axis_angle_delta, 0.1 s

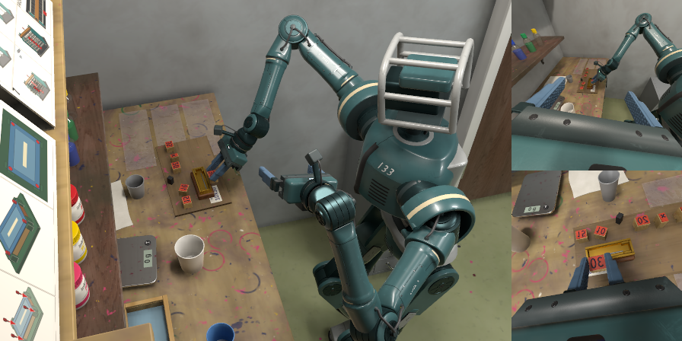R 509 -274 86, 68 4 -73, 7 -100 0, 29. L 395 116 453, 17 -92 -36, -96 -7 -27, 110. Base. Camera 677 973 1387, -16 -68 -72, -97 25 -1

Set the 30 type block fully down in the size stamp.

right position: 2.1 0.4 -0.4; gripper: 2.0
left position: 0.1 0.0 0.0
